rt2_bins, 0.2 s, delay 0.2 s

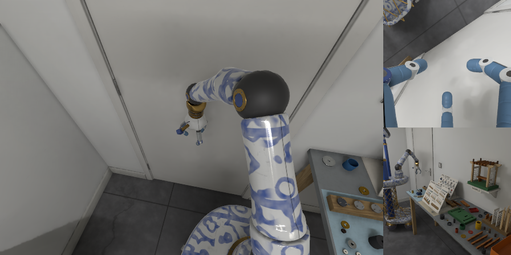R 503 251 105, 2 0 -100, 89 46 2, 66, tips 0 -41 143, 35 21 143, -35 20 143. Base. Camera 14 167 781, 61 13 -78, 20 -98 0

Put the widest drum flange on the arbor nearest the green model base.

0 129 112 128 128 128 125 136 128 128 128 128 128 128 128 128 128 128 128 128
